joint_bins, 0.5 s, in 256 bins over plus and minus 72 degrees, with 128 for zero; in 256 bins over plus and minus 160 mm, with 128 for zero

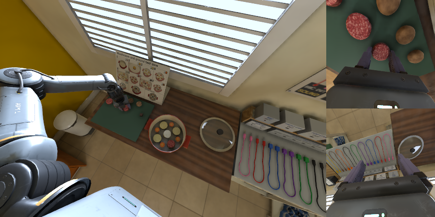R joints -10 135 5 103 -70 41 117, 413 -490 1196, 0 0 -100, 0 100 0, 94. L joints 87 68 -123 96 -55 -4 -15, 402 460 812, 0 0 -100, 75 -66 0, 49. Torso joints 765. Base. Head 29 64. Camera 214 30 1557, 38 21 -90, 48 -88 0

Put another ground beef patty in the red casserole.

128 128 128 128 128 128 128 255 134 131 131 134 120 128 130 116 128 128 128 128 128 128
